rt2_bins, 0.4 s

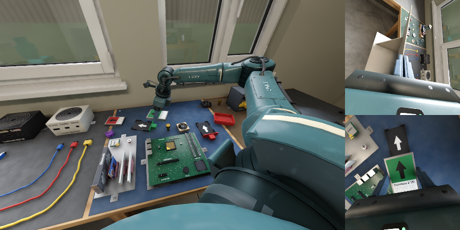R 494 -313 101, 21 15 -96, 61 -79 1, 69. L 245 545 437, 71 27 -65, 66 -56 50, 2. Base. Head -42 38. Camera 94 -57 463, 59 -52 -62, -67 -75 0

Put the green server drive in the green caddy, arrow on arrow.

0 131 130 108 128 128 130 116 128 128 128 128 128 128 254 128 128 128 128 128
